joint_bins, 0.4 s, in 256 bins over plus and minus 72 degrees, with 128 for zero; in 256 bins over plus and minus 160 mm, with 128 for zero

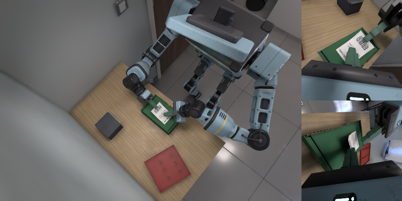R joints 61 17 -17 101 76 -96 43, 507 -79 909, -1 79 -61, -1 61 79, 0. L joints 95 36 -79 120 -133 54 44, 500 0 911, 45 -61 -65, -73 -67 11, 0. Torso joints 394. Base. Camera 728 247 2040, -19 -31 -93, -68 73 -10

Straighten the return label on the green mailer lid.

125 129 128 126 127 130 124 0 123 120 125 122 119 127 131 0 129 128 128 128
